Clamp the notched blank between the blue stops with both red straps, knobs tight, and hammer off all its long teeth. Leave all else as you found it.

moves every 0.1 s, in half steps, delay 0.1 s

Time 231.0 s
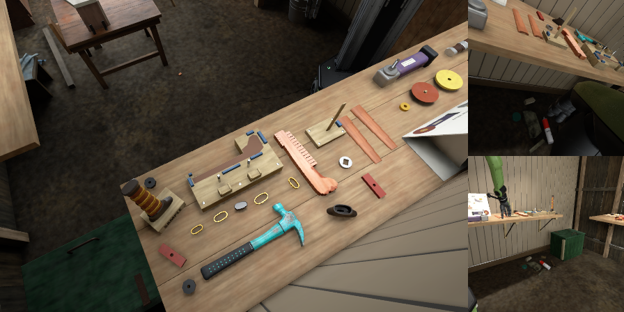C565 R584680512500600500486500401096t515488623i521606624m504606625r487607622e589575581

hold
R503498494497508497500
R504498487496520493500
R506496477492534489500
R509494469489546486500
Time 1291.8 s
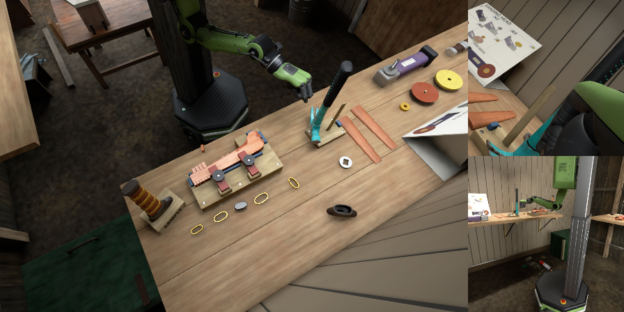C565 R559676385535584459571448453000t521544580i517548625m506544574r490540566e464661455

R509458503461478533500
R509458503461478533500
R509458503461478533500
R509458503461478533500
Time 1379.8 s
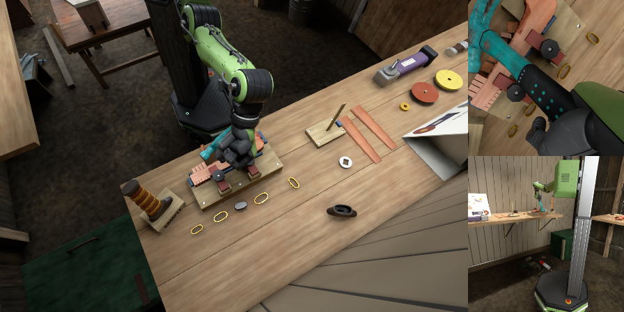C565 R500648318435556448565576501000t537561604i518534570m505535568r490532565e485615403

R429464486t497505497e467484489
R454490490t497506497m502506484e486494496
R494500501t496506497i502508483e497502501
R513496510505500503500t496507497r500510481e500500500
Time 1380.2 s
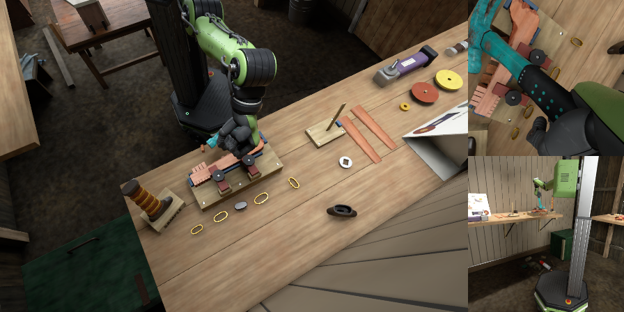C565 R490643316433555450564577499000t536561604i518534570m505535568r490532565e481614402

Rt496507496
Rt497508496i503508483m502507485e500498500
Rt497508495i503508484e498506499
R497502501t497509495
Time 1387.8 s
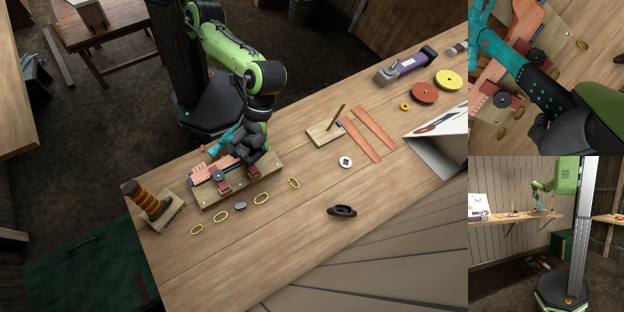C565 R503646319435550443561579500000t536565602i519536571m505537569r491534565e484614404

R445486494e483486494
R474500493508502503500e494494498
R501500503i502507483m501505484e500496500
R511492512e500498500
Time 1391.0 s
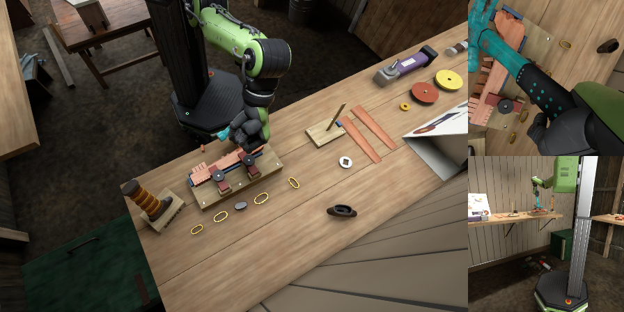C565 R500636322431558457568573491000t538565602i520536571m506537569r490533565e485606403

R558464539510508485500r502509481
R474640448498464529500e483560504
R369730378483436565500t496509495
R284678343471432576500i500506483e382608485
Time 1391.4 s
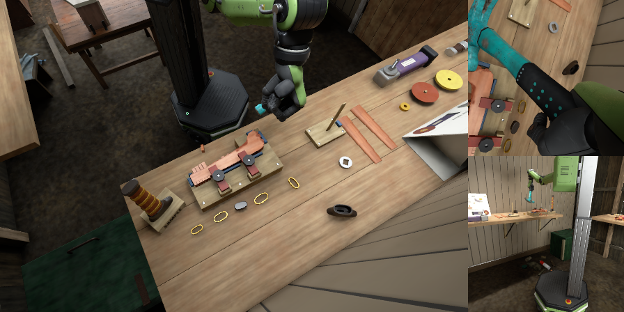C565 R510639326435560454570571494000t538565602i520536571m506537569r490533565e487610405

R321570383476452553500
R501492513507500500500
R645436596524534458500i501507483m500505483e577464513
R614432590526536466500
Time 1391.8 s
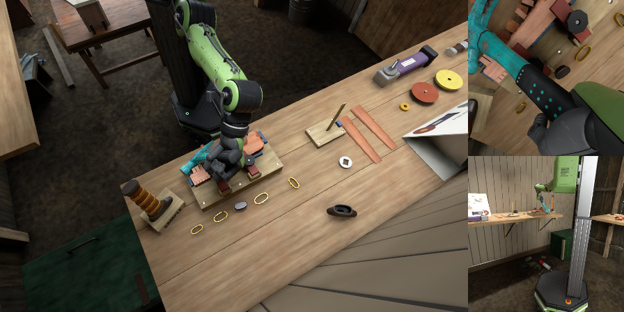C565 R485652308435538435552586498000t537565602i519535571m505536569r491533565e477614403

R501452533519522493500
R432468495510508506500e472476485
R443488493t497506496
Ri502507483r500508480
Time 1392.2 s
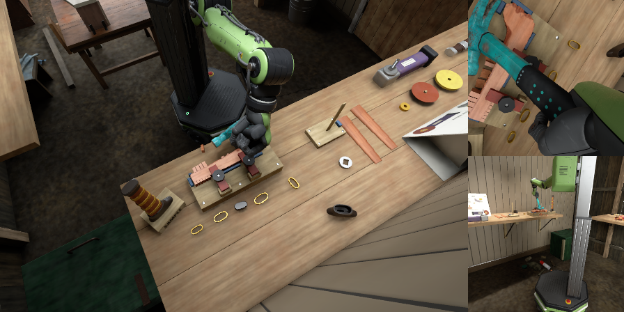C565 R494643318430551450561579497000t537567601i519536571m505536569r492533566e482609403

R502494501506502501500m501506484r499508480
R511496512t497505497e499506502
Ri503507484e499512502
R496496510504500500500m502506484
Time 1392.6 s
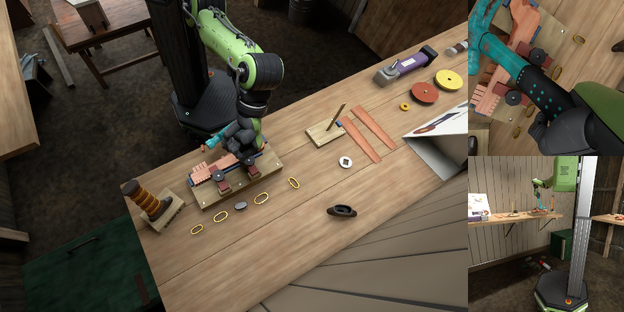C565 R493643317430551451561580497000t537567601i519536571m505536569r492533566e482607403

Rt496504497
R502500501t495504498r498508480e498516499
R511502505504498500500e502516501
R517506506503496499500e506518501
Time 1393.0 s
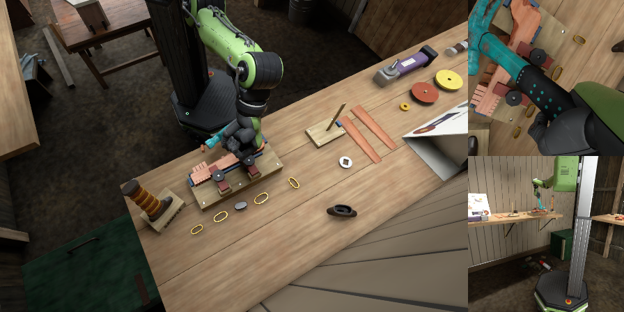C565 R493643317430551450561579497000t537567601i519536571m505536569r491533566e482608403

R518512502504494498500t497504498e508510503
R518510497502494497500e510496504
R520516498t497503498i503507484e508496505
R517512499503496499500e508494505
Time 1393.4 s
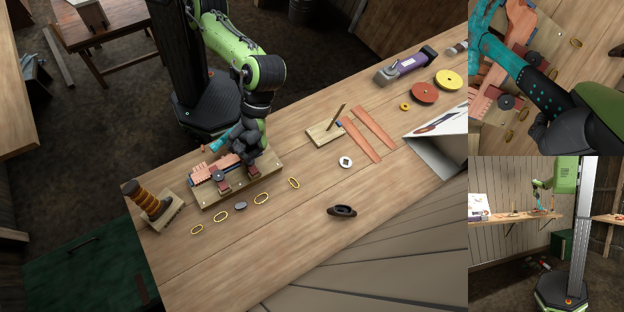C565 R497647316434552446562578498000t537566601i519536571m505536569r491533565e484611403

R506510499503496502500r498508480e503496502
R492506497502496504500t497503499e497498501
R486504496504496505500e494498501
R486502496504496505500e494498499
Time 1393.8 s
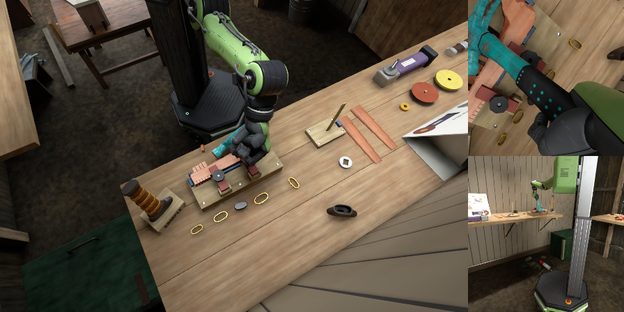C565 R498650315435550443562579498000t537566601i519535571m505536569r491533565e484612404

R488504497504496505500e493498500
R487502499504498505500e494496501
R490500501t497503499m502506485e496496500
R495498504505500503500e499494502
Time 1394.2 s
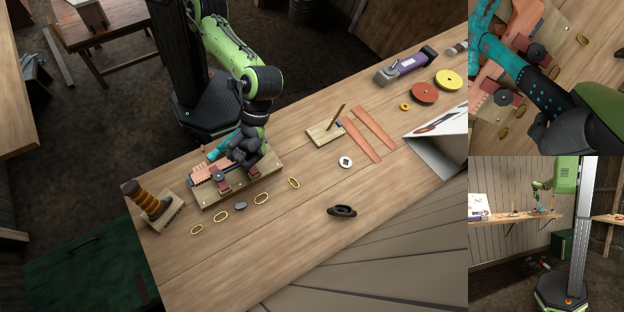C565 R495651313435548440560580499000t537566601i519535571m505536569r491533565e482612403

Re501494503
hold
Re502494501
Re500502500
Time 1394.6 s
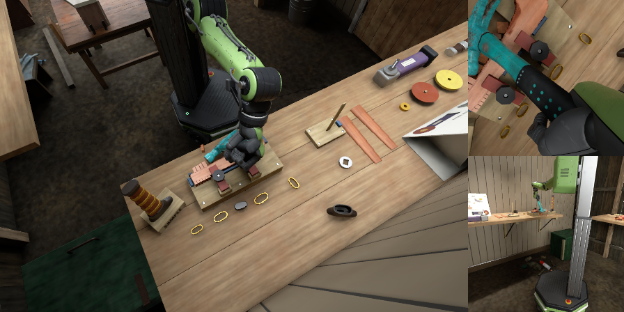C565 R495651313435547440559581499000t537565602i520536571m506536569r491533565e483610404

hold
Ri503508485
R500490504t497503498
R496472507507504500500e498494496
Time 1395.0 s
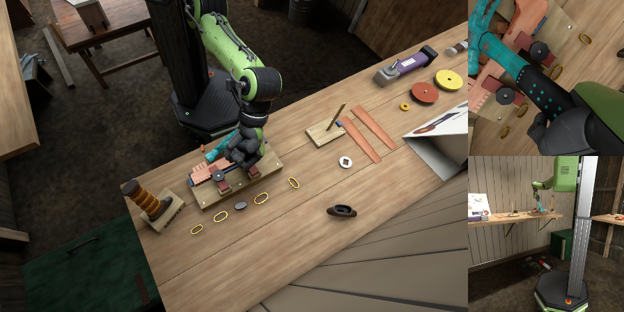C565 R495651313435547440559581499000t537565602i520536571m506536569r490533565e483609404

R492452509508506498500e496490495
R488430511512508496500t497502499e495480490
R485410512511508493500e495458490
R480406516513510494500e492454490
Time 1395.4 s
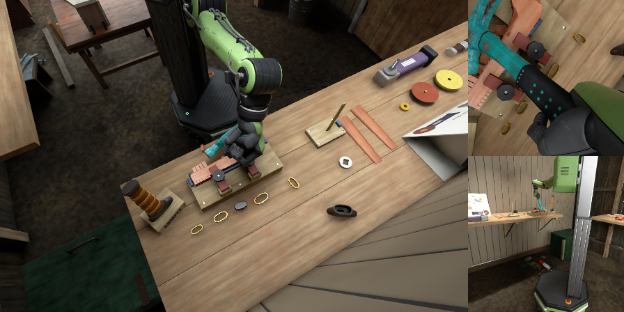C565 R494643313435550443561579499000t538566601i520536571m506536569r490533565e482608403

R476410520514510492500e489458491
R478426519513508494500i503507484
R482448517512506496500e492478495
R490472513e495496497
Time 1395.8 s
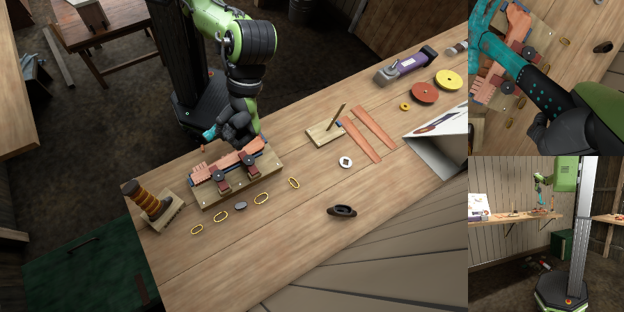C565 R490624316435557449566575499000t538565601i520536571m506536569r490533565e480596401

Re498508499
Rm501506484
R500498507e500502500
Re500508500
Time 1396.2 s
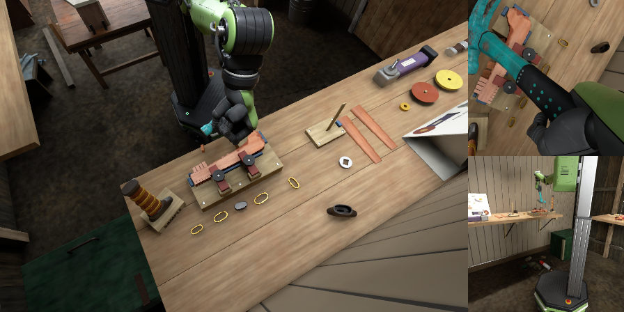C565 R489623316435557451566575499000t538565601i520536571m506536569r490533565e480595401

R499498509506500499500e498520499
Rr500508480e498518499
Re498518499
R499502509t496503499i502507484e500514500
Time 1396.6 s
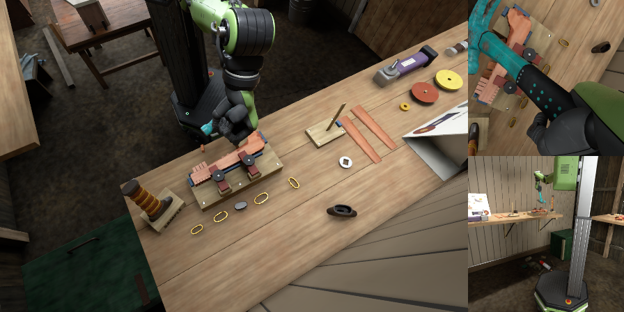C565 R489623316434557451566575499000t538565601i520536571m506536569r490533565e480595401

R499516509e498532499
R497534508e500544500
R499544506e500546500
R497546508m500506484e500546500
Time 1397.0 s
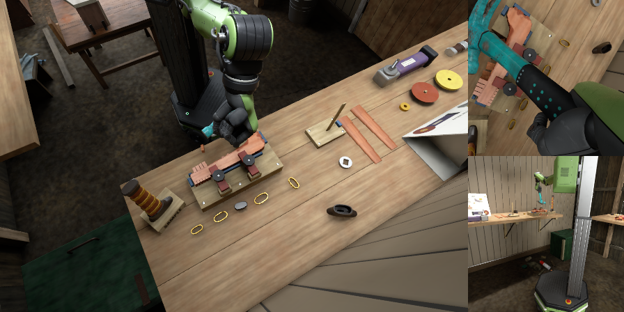C565 R489628316435558450567575499000t537565601i520536571m506536569r490533565e480603400

R497542508e500546500
R497542508e500544500
R497542508e500544500
R499534509e500544500
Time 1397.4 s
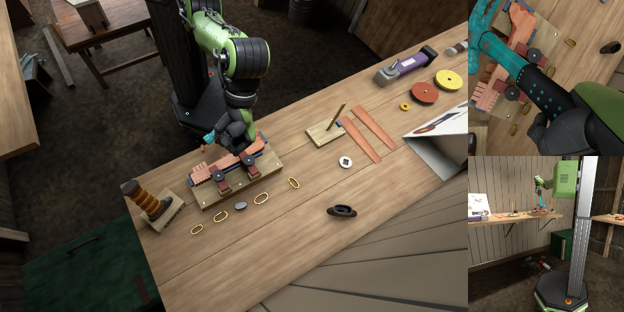C565 R489639316435557450566575499000t537565601i520536571m505536569r490533565e480613400

R500518507e498532499
Re500514500
R497496508
Re500500500
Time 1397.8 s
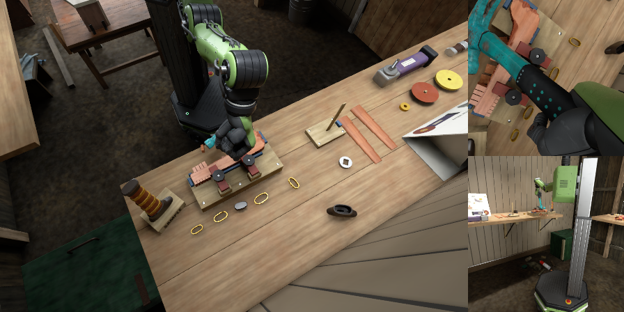C565 R489642316435557450567575499000t537565601i520536571m505536569r490533565e480616400

Re498510499
Re498522499
Rt497504499e498520499
Rm501506484r501509480e498520499
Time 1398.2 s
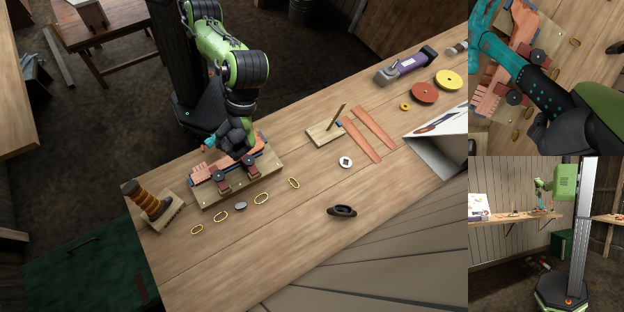C565 R489643316435558451566575500000t537565602i520536571m505536569r490533565e480615401

R538480533509506489500t497504498e517512503
R609452575518518471500e554492515
R663420613525528459500
R674390632528532459500
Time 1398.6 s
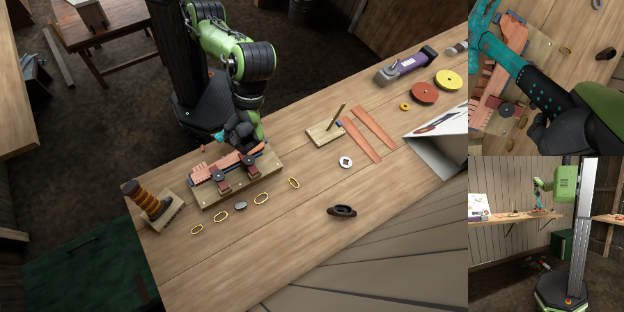C565 R503638325439568459575566498000t538565602i520536571m505536569r491533565e489612403

R590452568512508484500
R450582436485468524500
R319668330467438560500
R243664301464432579500
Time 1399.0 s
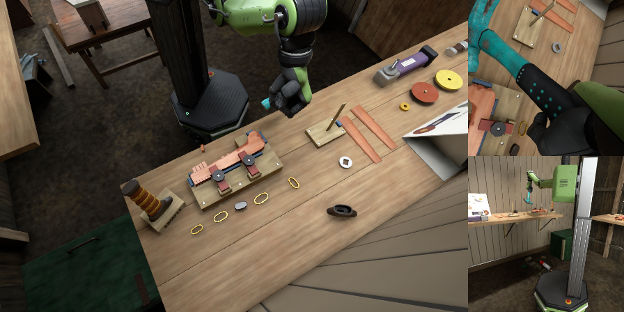C565 R512639328441566453575567500000t538565602i520536571m505536569r491533565e488618403

R304576377480456558500
R478466517511504497500e492490495
R589410588522534462500i501507484m501505484e543468503
R574424586521530471500t496506497
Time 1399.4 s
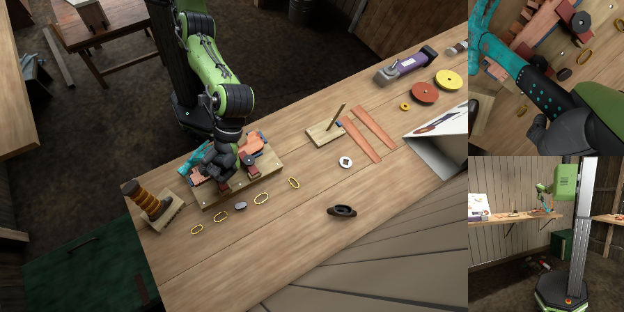C565 R483652306438545436555583505000t537563603i520536571m505537569r491533565e477620401

R506456544511514493500t496507496e498488496
hold
R474506500r499509480e492510497
R488506493t497507496e496508500
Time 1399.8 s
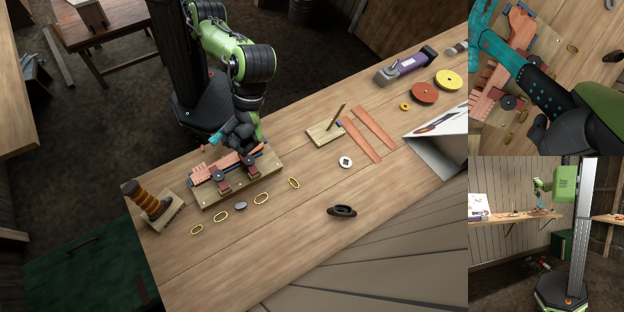C565 R492642317437557448566575503000t537564602i520536571m506537569r491533565e481615401

Re497520501
R504490512503500502500t497508496
Re498504499
R527480529508508491500e514500504
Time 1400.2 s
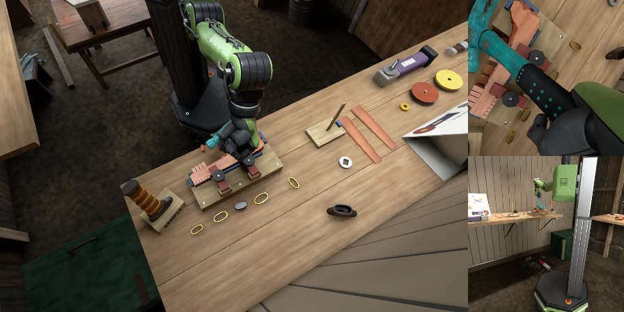C565 R492642316436556448565576502000t537564602i520536571m506537569r491533565e481614401

R595460567518524471500t497508495
R652422607525536459500e577460524
R670388635529540457500i501507484e585440534
R595438585517518480500t497509495
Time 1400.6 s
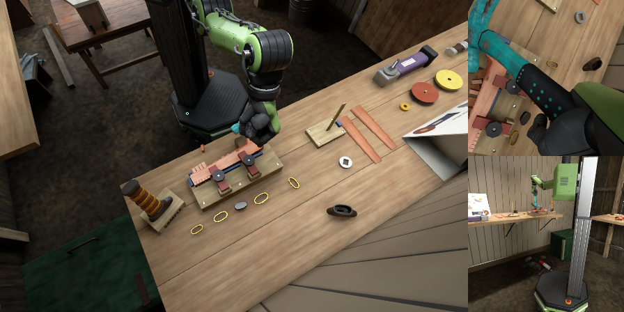C565 R509636326441570460577564497000t537564602i520536571m506537569r491533565e490610404

R459556453488476519500e475538491
R330656339469444554500r498508480
R251664303465434578500t497509494m500505483e370610466
R283588357476448565500
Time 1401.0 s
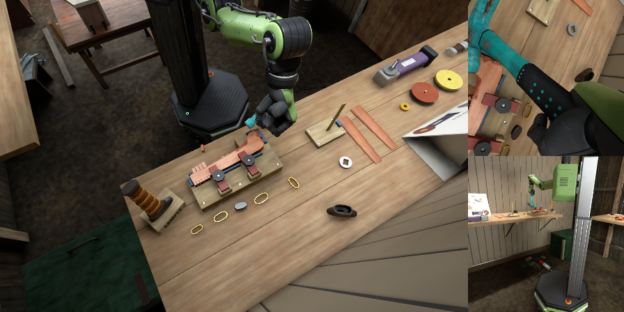C565 R501647317438556445567575501000t537565602i520536571m506537569r491533565e481620402

R447486495506496509500e476504492
R574410577520530465500
R585422591523532467500e540472504
R515452547510516492500
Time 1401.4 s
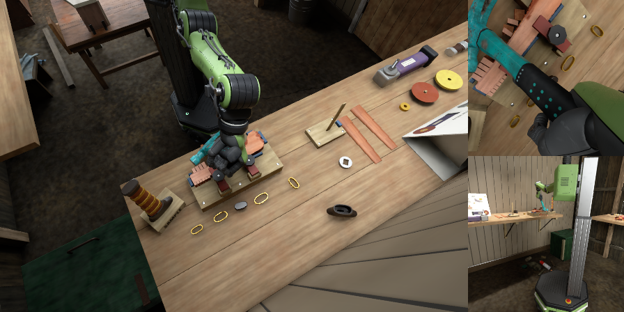C565 R492645313438557446566575502000t537565602i519536571m505537569r490533565e482615401

R475490517e486510496
R473496497r500509481e492504497
R486508496m501505483e497516498
Rr501509481e497516498
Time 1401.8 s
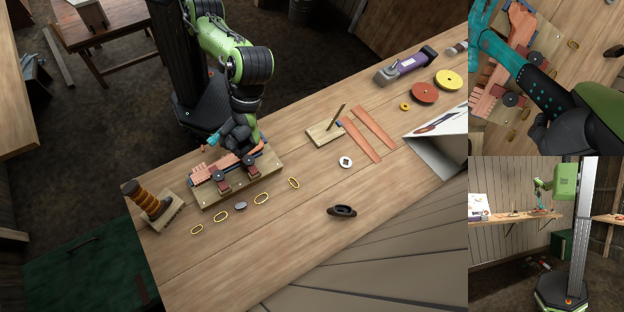C565 R490643316436557449566575500000t537565602i519536571m505537569r490533565e481614401

Ri502506483e498516499
Re498514499
R516484524509504494500e509510501
R581460560517518477500
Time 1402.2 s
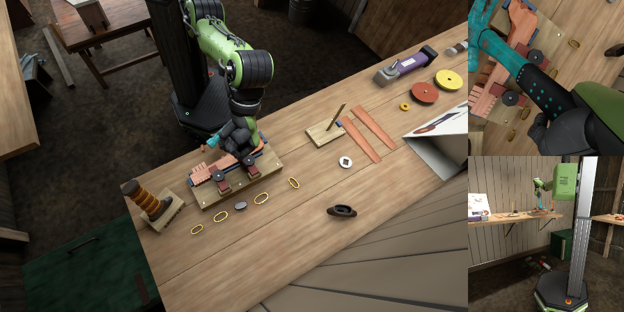C565 R492642316436557449566575500000t537565602i520536571m505537569r490533565e481615401

R646428603523532463500r502509481e573468522
R673392634527538458500
R621422609520524472500e563470528
R491532480494484510500m501505483
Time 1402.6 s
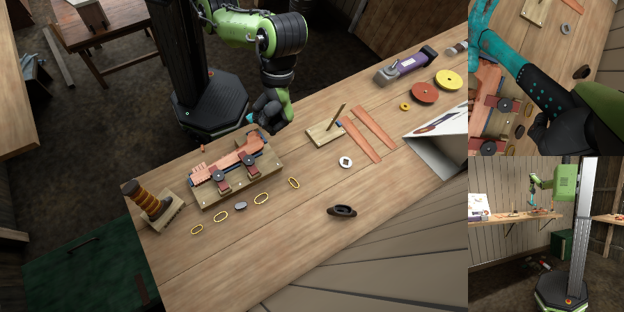C565 R520628336443576468581558493000t537565602i520536571m505537569r490533565e496607406

R358650357474446550500e423592473
R264668300465432575500
R264618335472442575500r502509481e379578474
R412500464499488521500
